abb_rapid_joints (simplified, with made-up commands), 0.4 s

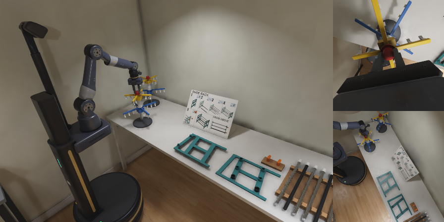R joints 5 32 84 0 64 -34, 514 -38 309, 0 0 -100, 49 -87 0, 30. Torso joints 567. Base. Camera -517 -1253 960, 66 58 -48, 62 -78 -10
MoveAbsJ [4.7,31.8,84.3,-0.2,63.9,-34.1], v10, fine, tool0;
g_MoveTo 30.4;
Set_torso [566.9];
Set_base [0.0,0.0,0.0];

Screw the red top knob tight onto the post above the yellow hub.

MoveAbsJ [5.0,31.9,84.2,0.3,63.8,20.0], v10, fine, tool0;
g_MoveTo 0.7;
